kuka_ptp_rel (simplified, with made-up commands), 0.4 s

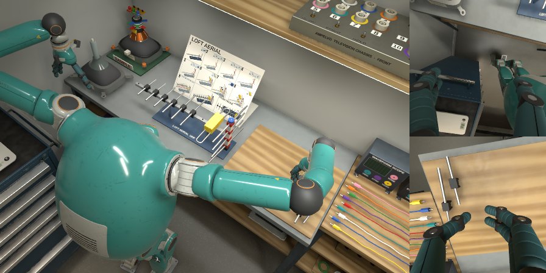R joints 56 109 -64 96 108 -68 -74, 361 -564 119, 0 1 -100, 25 97 1, 24, tips 0 -21 145, 12 21 146, -12 20 146. L joints 94 130 -51 135 -50 100 -55, 215 377 334, 0 0 -100, 0 -100 0, 126, tips 0 75 145, 12 -74 147, -12 -74 147. Torso joints 465. Base. Camera -402 -456 1186, 57 24 -78, 46 -89 6

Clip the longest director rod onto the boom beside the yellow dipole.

R: PTP_REL {A1 -4.78, A2 -2.53, A3 -3.08, A4 -13.91, A5 5.02, A6 3.39, A7 -13.69}
R: GRIP(24.2)
L: PTP_REL {A1 0.01, A2 0.05, A3 -0.04, A4 0.00, A5 -0.01, A6 -0.01, A7 -0.06}
